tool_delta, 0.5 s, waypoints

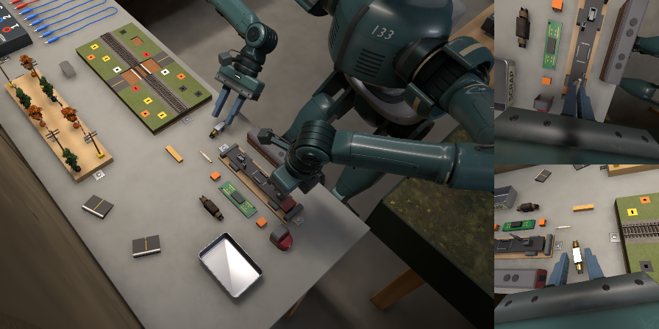R -34 745 615, -43 71 -56, -79 0 61, 30. L 108 715 397, -12 98 13, 74 0 67, 5. Camera 789, 3 84 54, 100 -4 0

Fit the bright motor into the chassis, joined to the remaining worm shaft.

R487499513499500499500 L500500500500500500501
